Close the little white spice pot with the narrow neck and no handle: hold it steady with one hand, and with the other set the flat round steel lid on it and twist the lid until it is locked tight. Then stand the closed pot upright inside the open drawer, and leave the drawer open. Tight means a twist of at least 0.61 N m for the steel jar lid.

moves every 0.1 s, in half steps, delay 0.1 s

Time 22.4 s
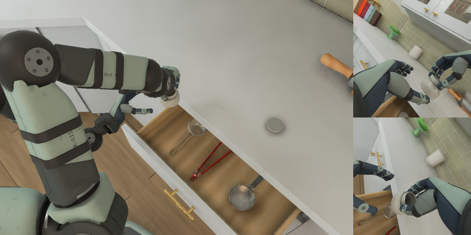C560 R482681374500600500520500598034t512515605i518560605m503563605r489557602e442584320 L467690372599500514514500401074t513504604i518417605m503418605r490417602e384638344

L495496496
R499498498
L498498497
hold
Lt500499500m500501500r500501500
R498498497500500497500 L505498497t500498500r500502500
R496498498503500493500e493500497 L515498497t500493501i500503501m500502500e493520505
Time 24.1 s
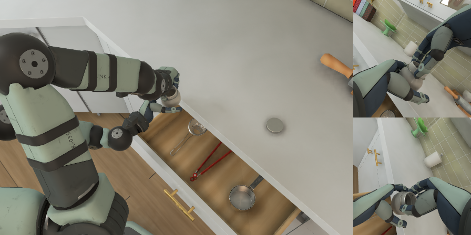C560 R482682374507600503520496598034t512515605i517560605m503563605r489557602e440583319 L489691372599500514514500401070t513502604i518420605m503419605r490419602e383666340

Le483554483
Le486554480
L496500498t500499500m500501500r500501500e488552476
R498496497 L500500497t500496500i500504500m500504500r500504500e498536480
L509498499500498500500t500492500i500507500m500508500r500508500e511512485
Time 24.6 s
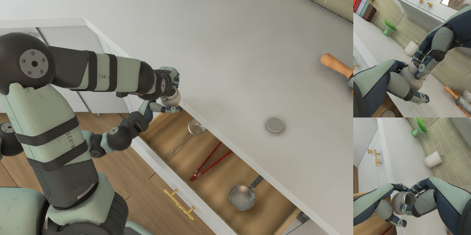C560 R482682374507600503520496598034t512515605i517560605m503563605r489557602e440583319 L489691373599500514514500401069t513502605i518420605m503420605r490419602e379679334

L509498499t500490500i500510500m500510500r500510500e513502491
L503498498500500500500t500495500i500504500m500505500r500505500
Lt500496500i500504500m500505500r500505500
Lt500499500i500501500m500501500r500505500
Lt500490500i500506500m500503500r500506500
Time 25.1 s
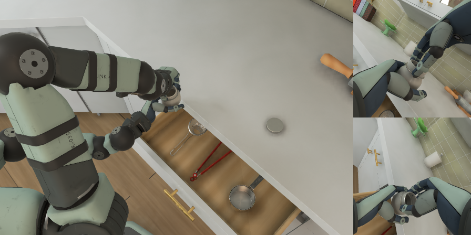C560 R482682374507600503520496598034t512515605i517560605m503563605r489557602e440583319 L490691373599500514514500401050t513492605i518429606m504430605r490430602e381679333

Lt500499500i500501500r500501500
Lt500497500m500505500r500503500
Lt500501500m500505500r500505500
Lt500501500m500505500
Lm500505500r500505500
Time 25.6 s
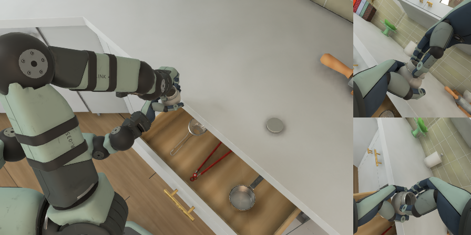C560 R482682374507600503520496598034t512515605i517560605m503563605r489557602e440583319 L490691373599500514514500401043t513489605i518430605m504436605r490436602e381679333

Lm500505500r500505500
Lm500505500r500505500
Lm500505500r500505500
Lm500505500r500505500
Lm500506500r500505500
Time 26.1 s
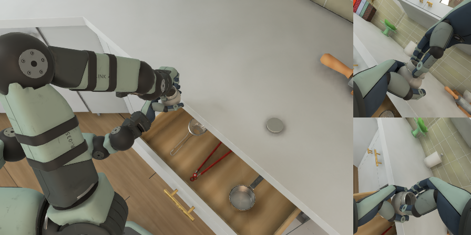C560 R482682374507600503520496598034t513515605i517560605m503563605r489557602e440583319 L490691373599500515515500401041t513490605i518430605m504442606r490444602e381679333

Lt500492499i500504500m500502499r500497500
Lt501484498i500508499m500503498
Rt499525493i500488497 Lm500503498
Lt501487498i500507499m500505498
Lt501485497i500508499m500506498
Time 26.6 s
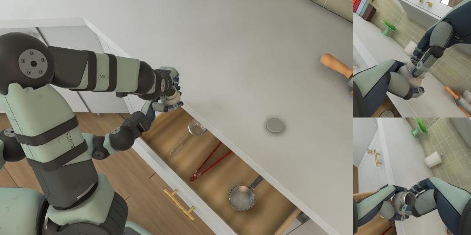C560 R482681374507600503520496598034t513515605i517560605m503563605r489557602e440583319 L490691373599500514514500401033t513484604i518434605m503444605r490442602e381679333

Lt501484497i499510499m501507498
Lm501505498
Lt501484496i499510499
Lt501481495i499512499m500505498
Lt501485497i500509499
R499500498
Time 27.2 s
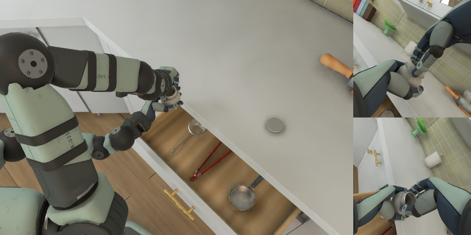C560 R482681374507600503520496598034t513515605i517560605m503563605r489557602e440583319 L490691373599500515515500401029t513481603i518434605m503446604r490442602e381679333

Li499510499
Lt501483496i499511499
Lt501480495i499513498m501505498
Lt501485497i500510499m501504499
R498500497t499516496i500492498m501494498r501498499 Lt502482496i499512499m501505498
Rt500504500i500498500m500499500r500499500 Lt502479495i499513499m501506498
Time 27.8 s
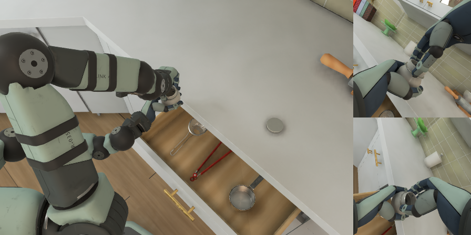C560 R482682374507600503520496598034t513515605i517560605m503563605r489557602e440583319 L490691373599500515515500401028t512481603i518435604m503446604r490442602e381679333

Rt500499500i500501500m500501500r500501500 Lt502477494i499515498
hold
Rt499500500i500501500m500501500r500502500 Lt502482496i499512499m501505499
Ri500501500m500501500r500502500 Lt502486498i499509500m501504499
Rt499497500i500504500m500504500r500504500 Li499509499
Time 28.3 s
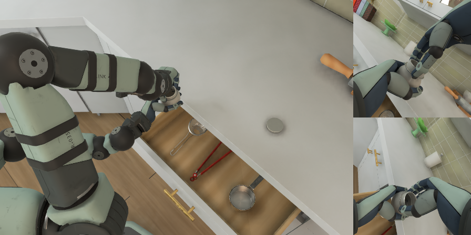C560 R482682374507600503520496598038t513512605i518562605m503564605r489558602e440583319 L490691373599500515515500401028t512481603i518435604m503446605r490442602e381679333

Rt499494500i500509500m500507500r500509500 Li499510499
R499498498t500492500i500511500m500509500r500514500
Rt500495500
Rm500503500
Ri500501500
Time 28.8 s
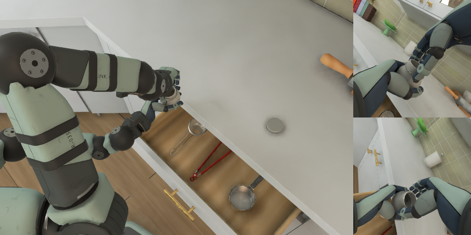C560 R482682374507600503520496598056t512505605i518573605m503574605r489573602e441583319 L490691373599500515515500401029t512482604i518435604m503446605r490442602e381679333

R498494497t500497500i500503500m500503500r500504500
R498482497t500496500i500504500m501504500r500505500e510486486 Lt503484496
R500464497t500497500e518474470
R511442495500502500500e516470460
R529440489e519476465
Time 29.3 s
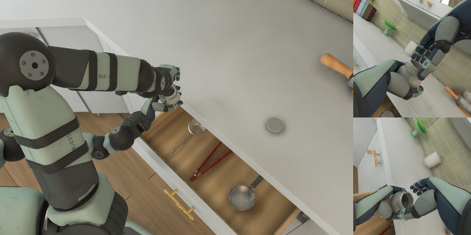C560 R482678374507600503520496598063t512501605i518577605m504577605r489578602e442580315 L490691373599500515515500401029t513482603i518435604m503446605r490442602e381679333

R563472482500506503500e544490493 Lt502486497
R590506476498508504500e570504519
R600520476498510504500
R601522473500510503500
R598520473500510503500
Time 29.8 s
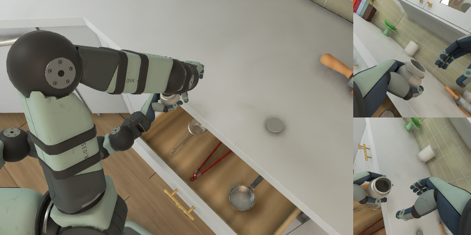C560 R504674369504600501527498596064t512501605i518577605m504578605r489578602e461578314 L490691373599500514514500401029t513482603i518435604m503447604r490442602e381679333

R597520471500510503500
R595522472500508503500
R597526474500508503500
R595532475501508502500
R589540474501506502500
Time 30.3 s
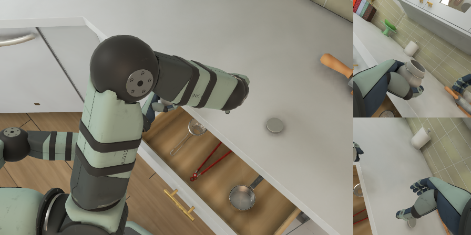C560 R532681363501600500535500594064t512501605i518577605m504578605r489578602e485585314 L490691373599500515515500401029t513482603i518435604m503447604r490442602e381679333

R583552476500504500500
R577560478500502500500e581562494
R568562479500502500500e574564490
R556556483 Lt501486498m500503499
R538538488
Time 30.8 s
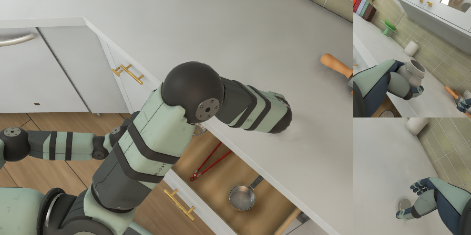C560 R554697357499600500538500592064t512501605i518577605m504578605r489578602e505601312 L490691373599500515515500401029t513482603i518435604m503447604r490442602e381679334

R520520493
R507506495
R498500497
hold
hold
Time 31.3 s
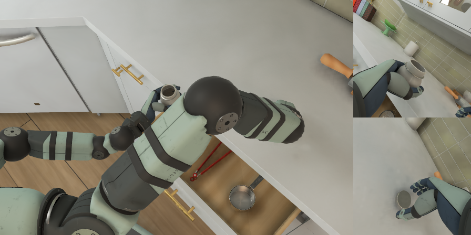C560 R559701356500600500538500592064t512501605i518577605m504578605r489578602e508604312 L490691373599500515515500401029t513482603i518435604m503447604r490442602e380679334

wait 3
R496496498
hold
R499496498
hold
Lt500485497
R500506500
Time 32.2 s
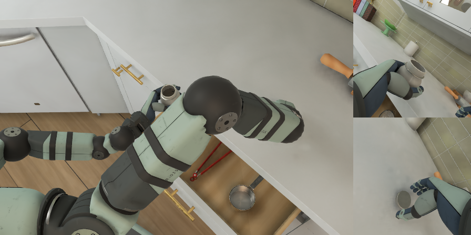C560 R559701357500600500538500592064t512501605i518577605m504578605r489578602e508604312 L490691373599500515515500401029t513482603i518435604m503447604r490442602e381679334

R503520505
R506528505
R501528502
R497516500
R498504497
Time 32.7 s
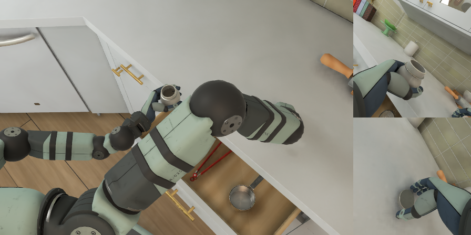C560 R560708358500600500538500592064t512501605i518577605m504578605r489578602e510609313 L490691373599500515515500401029t512482603i518435604m503447604r490442602e381679334

hold
Rm499500500
Lt503485497m501503499
hold
Rt500501500i500498500m500498500r500498500
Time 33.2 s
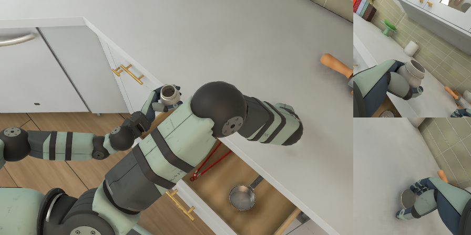C560 R560708358500600500538500593064t512501605i518577605m503578605r489578602e511609313 L490691373599500515515500401029t512482603i518435604m503447604r490442602e381679334

Rt500505500i500494500m500494500r500494500
Rt500508500i500491500m500491500r500491500
Rt500510500i500490500m500488500r500490500
Rt500510500i500490500m500488500r500490500
Rt500510500i500495500m500490500r500495500
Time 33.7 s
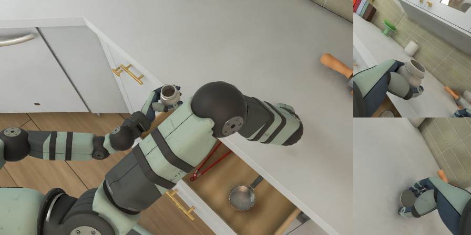C560 R560708358500600500538500592045t512509605i518567606m503567605r489566602e511609313 L490691373599500514514500401029t513482603i518435604m503447604r490442602e381679334

Rt500501500i500499500m500501500r500495500
Rt501513498i500493499m500498499
Rt502525494i500486497m500494498
Rt502531492i499482496m500491498
Rt502529493i499481496
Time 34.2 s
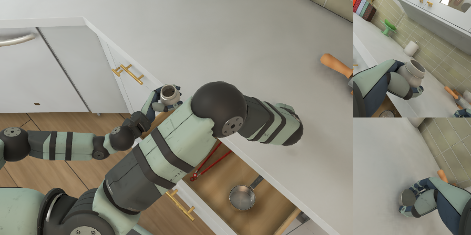C560 R560708358500600500538500592041t513512604i518567605m503567605r489562602e511609313 L490691373599500515515500401029t513482603i518435604m503447604r490442602e381679334

Rt502530491i499478495m501488497r500497500e516500477
Re526498457
Re527500452
R498500497e527506452
R496496498500498500500e521506461
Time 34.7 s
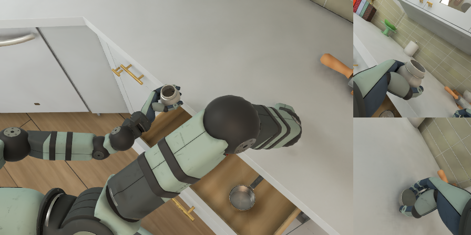C560 R560708358500600500538500592041t512513604i518567605m504566605r489559602e516608302 L490691373599500514514500401029t513482603i518435604m503447604r490442602e381679333

R492484499500492500500e506498484
R487466502500484500500 L497498500
R476438504500474500500
R467414506500460500500
R462404505500448500500
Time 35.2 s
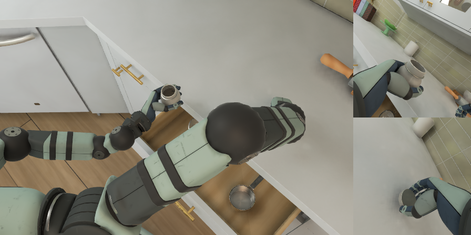C560 R555695359500600500518500598041t512512604i518566605m504566605r489559602e513601298 L490691373599500515515500401029t513482603i518435604m503447604r490442602e381679334

R456404507500438500500
R445416512501424502500
R436428513500410503500
R432444514500402503500t504530492m500488497
R429456513501400502500
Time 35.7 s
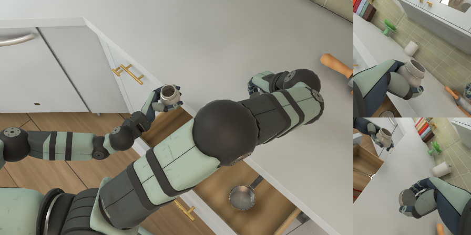C560 R540674362500600500445500584041t512512604i518566605m503566605r489559602e512598297 L490691373599500514514500401029t513482603i518435604m503447604r490442602e381679334

R427460514501398502500
R427460514498398501500
R428464512498400501500e509542538
R429468510501400502500e493524542
R425472511500398503500e479516554
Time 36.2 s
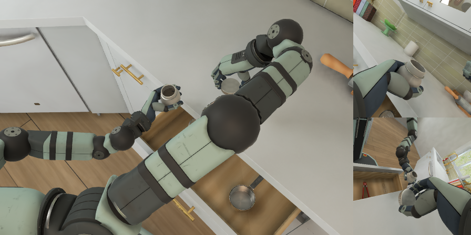C560 R521665366500600500400500503041t514512604i518566605m503566605r489559602e513607306 L490691373599500515515500401029t513482603i518435604m503447604r490442602e381679334

R425478511500398503500
R425488511500400500500
R428494512500400500500t501531491e441490566
R428496512498400501500e420472563
R426494510498402501500e405464557
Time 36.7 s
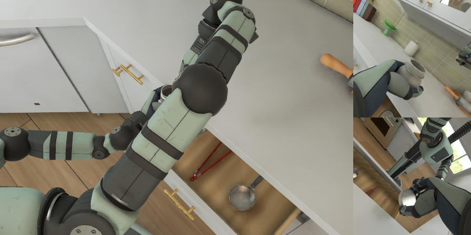C560 R502662370500600500441500419041t513512604i518566605m503566605r489559602e498604323 L490691373599500515515500401029t513482603i518435604m503447604r490442602e381679334

R429494510501404502500e400466548
R438494509501412502500e407476538
R449496507500428500500e425488528
R462498505500446500500e446498521
R475498503501464502500
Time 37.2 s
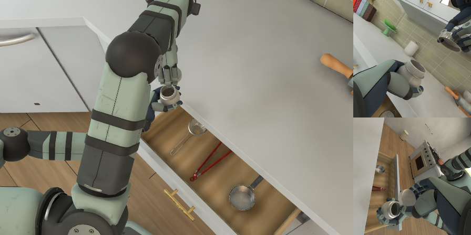C560 R487661373500600500508500400041t512512604i518566605m503566605r489559602e478598331 L490691373599500514514500401029t513482603i518435604m503447604r490442602e381679333

R483498500501478502500
R490498497500490500500
hold
hold
R496508498
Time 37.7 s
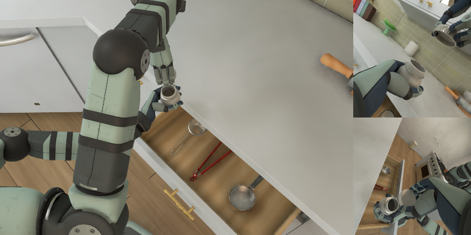C560 R484661373500600500523500403041t512512604i518566605m503566605r489559602e472597332 L490691373599500515515500401029t513482603i518435604m503447604r490442602e381679333

R494522499 L496498498500500503500
R492542499 L496498498499500506500
R489558498e475530527 L496498498498500504500
R490560497e468530527 L496498498498500504500
R494550495
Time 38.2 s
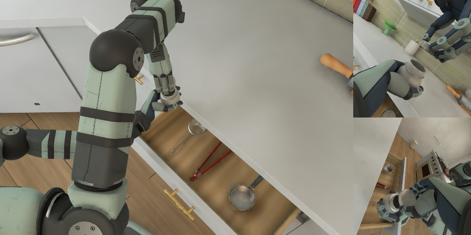C560 R483672374500600499522499403041t512512604i518566605m503566605r489559602e469601336 L490691373599503515515499401029t513482603i518435604m503447604r490442602e380679334

R497534495 L497498495
R499520496
R499512496
R498508497
R496504498500510500500 L499496498500500500500
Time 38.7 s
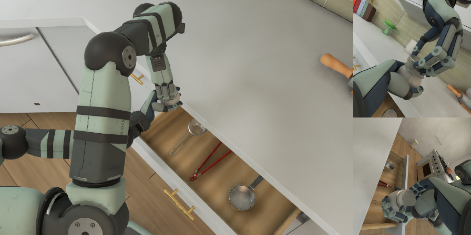C560 R483679373500600500522500403041t512512604i518566605m503566605r489559602e464606340 L490692373599504515515499401029t512482603i518435604m503446605r490442602e380678334

R497504495500524500500
R498502494500544500500t503530492r501496499
R498502494500560500500
R498502494500576500500 L498494497
R497502492500580500500 Lt503484497i499511498
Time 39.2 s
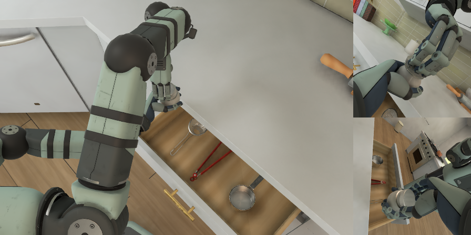C560 R483680373500600500477500403041t510512604i518565605m503566605r490558602e478605336 L490692372599504514514499401029t512482603i518435604m503446605r490442602e380678334

R495502493500552500500t505531492i499480496r500497499 Lt503481496i499513498m501504499
R497502495500520500500 Lt504484497i499511499m501503499
Rt507532492 Lt505481496i499511499m501504499
Lt505483497i499511499
Lt504486498i499509499m500503499
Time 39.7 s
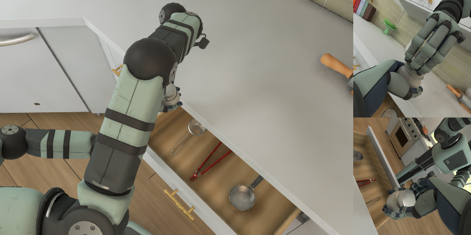C560 R482679373500600500456500410041t512511604i518565605m503565605r489557602e483604333 L490691373599504514514499401028t511482603i517435604m503446605r490442602e380678335

R501502494
R503500493 Lt505485497
R503500493r500499500
R503502493 Lt505482496i499511499m501504499
R501504494t502532491i499480495r500501500 Lt505479495i499513498m501505498
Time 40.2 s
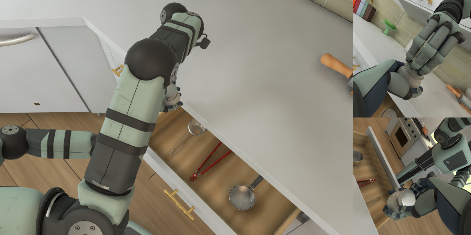C560 R483679373500600500455500410041t514511604i518565605m503565605r489557602e484604333 L490691372599504514515499401029t511482603i517435604m503446605r490442602e380678334

Lt506476494i499514498
R499504496 L496498498m501505498
R499504496r501498500 Lt504477494
hold
hold
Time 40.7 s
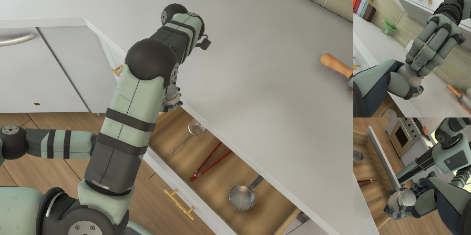C560 R484680373500600500455500411041t513511604i517565605m503565605r490557602e484605333 L490691373599504515515499401028t513482603i517436604m503447604r490442602e380678334

Rr499500500
hold
R498502494499506498500
R498500497499524498500
R498500497498548501500
R498502494498578501500 Lt502480495i500512498m501504498
R498502494500600500500 Lt502483497i500511499m501503499
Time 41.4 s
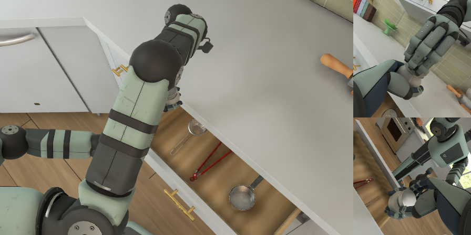C560 R483680373500600500440500420041t512512604i517565605m503565605r489557602e487604331 L490691373599504515515499401028t513481603i517436604m503447604r490442602e380678334

R495502493499608498500 Lt502486497i500509499m501502499
R494500492499610498500
R494500495500612500500
R493502497500612500500e530468425
R495502496500606500500
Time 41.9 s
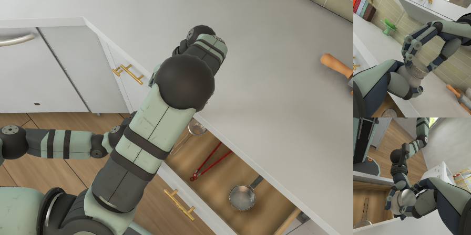C560 R483680373500600500400500507041t512512604i517565605m503565605r489557602e498595314 L490691372599504514514499401028t512482603i518435604m503446604r490442602e380678335

R497502495500594500500
R497502495500556500500
R498502497499520498500
R498502497497504500500
R498502497
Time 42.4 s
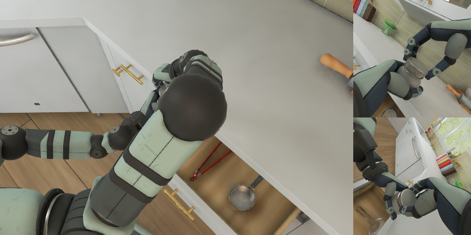C560 R483680373500600501426500567041t512512604i517566605m503565605r489557602e500589302 L490691372599504514514499401028t512482603i518435604m504446604r490442602e380679335

Lt504483497i499511499
R498500494500502500500 Lt504478495i499513498m500505499
R500500497500516500500 Lt503486497i499509499m500502499
R501502502499532498500
R501502502499558498500
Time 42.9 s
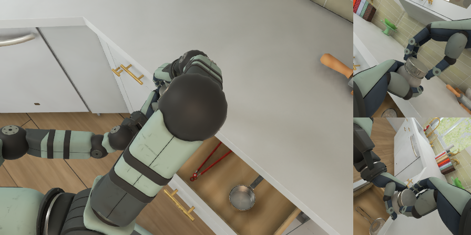C560 R483680373500600501432499573041t512512604i517566605m503565605r489557602e500588301 L490691372599504514515499401028t513482603i517435604m503447604r490442602e380678335

R503500500499582498500 Lt502483497i499511499m501503500
R502500499499598498500 Lt502480495i500513498m501504499
R502502499499608498500 Lt502477494i500515498m501505499
R500502500499610498500e434478539 Lm501505498
R499502498499602498500e454498547 Lt501478494
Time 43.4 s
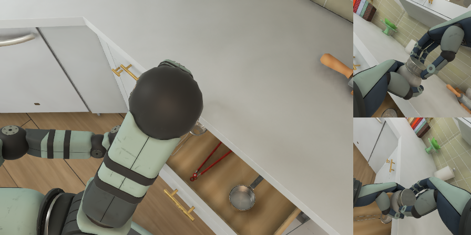C560 R484680374500600500509500600041t513511604i518565605m503564604r489557602e487580303 L490691373599504514514498401027t514481603i517435604m503447605r490442602e380678335

R502502499500580497500e469508546
R502502499500552497500
R500500497499528498500
hold
R498500497
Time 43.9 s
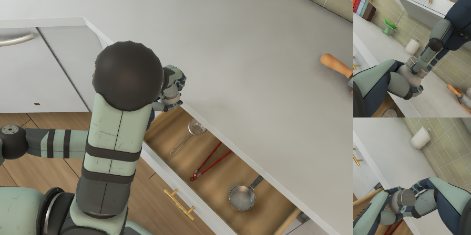C560 R484680375500600501558499582041t513511604i517565605m503564604r489557602e480580309 L490692373599505514514498401027t513481603i517435604m503447604r490442602e380678335

hold
Rt501526495i499484497m501493499r501500500
Rt500510499i500494499m500497499
Rt500500499i500501500m500501500r500501500
Rt500500499
Rt500501500i500502500r499501500
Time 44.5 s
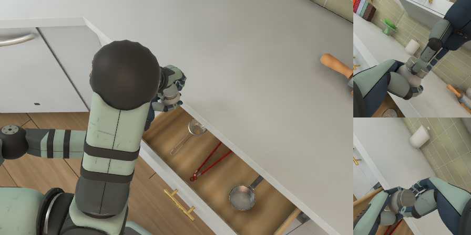C560 R484680375501600501558499581043t513509604i518565605m503564604r489557602e480580309 L490691373599504514514498401027t513481603i517435604m503447604r490442602e380678335

Rt500501500m500502500r500502500
Rt500500501i500503500m500503500r500503500
Rt500496500i500506500m500507500r500508500 Lt501485497i499512499m501503499
Rt499494500i500509500m500509500r500512500 Lt500488498i499510499m501502499
Rm500508501r500513500
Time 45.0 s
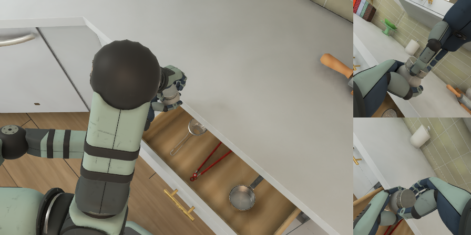C560 R484681374501600500559500581051t513505604i518569605m503568605r489562602e480580310 L490691373599504515515499401028t513481603i518435604m503447604r490442602e380678335

Rt499498500i500503500m500504501r501510500
Rt500501500
hold
R498498497500494500500t500502500r500501500 Lt502486498
R498498497500484500500
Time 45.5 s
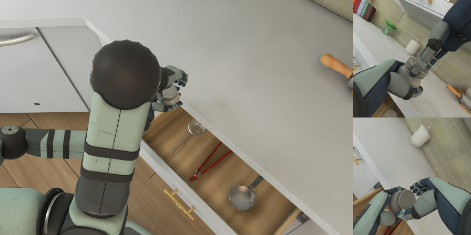C560 R484681374500600500558500581061t513502604i518575605m503576606r490576602e480580309 L490691373599504515515499401029t512482603i518435604m504446604r490442602e380678335

R498500497500470500500
R498500497501456502500
R498500497500436503500
R498500497498422501500e590538451
R496500498500416500500
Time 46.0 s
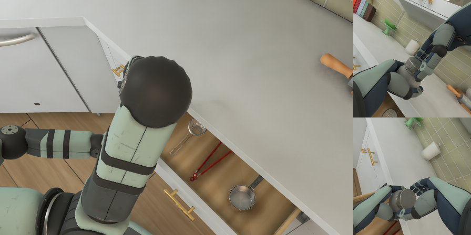C560 R484681374500600500519500598060t513503604i518575605m503576606r490576602e497585300 L490691373599504514515499401029t512482603i518435604m504446604r490442602e380678335

R496500498501416502500
R496498498503426500500
R496498498502442499500
R495500496500460500500 Lt503485497m500502500
R497500495500476500500t500503500i500498500m500499500r500499500
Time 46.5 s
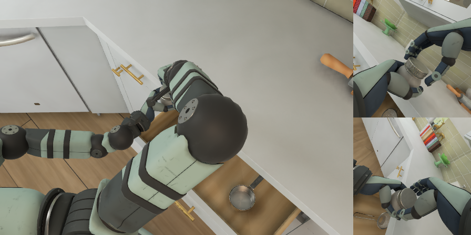C560 R484681374500600500454500589060t513503604i518575605m503576606r490576602e507593296 L490691373599504515515499401029t512482603i518435604m504446604r490442602e379678335

R499498498500488500500t500506500i500494500m500495500r500495500
R499498498t500509500i500491500m500492500r500492500
Rt500511500i500490500m500490500r500490500
Rt500511500i500489500m500489500r500489500
Rt500499500i500501500m500489500r500489500
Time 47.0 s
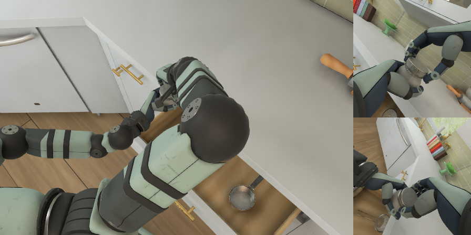C560 R484682374500600500447500585043t512510604i518567605m503566606r490567602e508593296 L490691373599504515515499401029t513482603i517435604m503446605r490442602e379678335

Rt501504500i500497500m500500499r500496500
Rt501518497i500491498m501499498
R498498497t502530493i499484497m501496497
Rt503532492i499483497m500493498
R496496498500502500500t504531491i499480496m500490498r500499500
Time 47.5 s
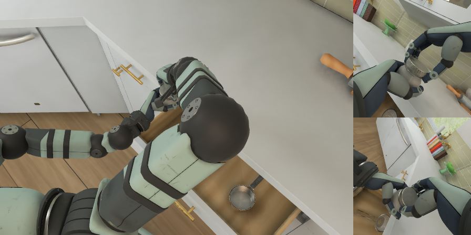C560 R484682374500600500447500585039t512513604i518566605m503564605r490561602e508593296 L490691373599504515515499401029t514482603i517435604m503446605r490442602e379678335

R496496498500522500500r500497500 Lt500484497i499511499m501503499
R497496500502546499500m501489497 Lt500481496i499512499m501504499
R497496500500570497500 Lt500478494i499514498m501505498
R497496500499590498500 Lt501477493i499516497
R497496500499592498500 Lt500478494
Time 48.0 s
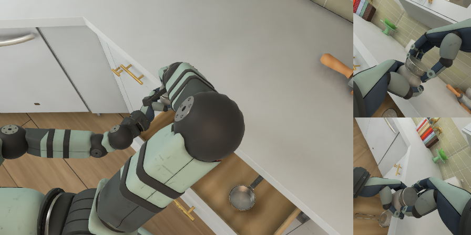C560 R484682374500600500477500597039t510513604i518565605m504564605r490558602e504590296 L490691373599504514514499401028t514481603i517434604m504447605r490442602e379678335

R497496500500586497500t508532491e423466554
R500498500500570497500
R502498499502554499500
R500496497500532500500
R499496498500512500500
